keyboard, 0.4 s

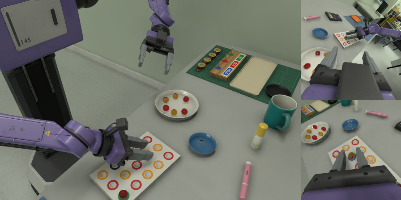R -16 563 436, 78 56 28, 33 1 -94, 34. L 12 435 682, -15 38 -91, -95 -32 2, 80. Camera 612, 0 65 76, 100 0 0

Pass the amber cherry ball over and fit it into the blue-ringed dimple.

R> a45 r49 s16 z40
